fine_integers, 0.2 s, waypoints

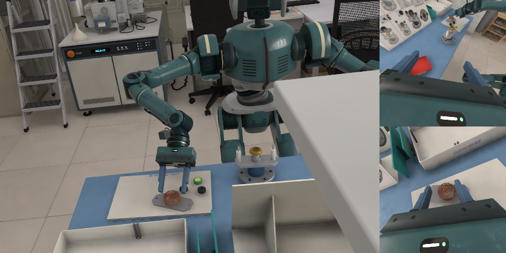R 627 -389 58, 78 -21 -59, -26 -96 -1, 57. L 464 206 205, 32 -83 -46, -94 -34 -4, 110. Camera 1476 -317 719, -88 0 -48, 6 99 -10
62735,-38868,5798,26800,-3647,13560,5691,46351,20615,20500,18604,-13325,11586,11000

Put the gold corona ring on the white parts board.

61097,-35030,8606,27165,-3006,13623,5091,46318,20611,20517,18604,-13324,11587,11000
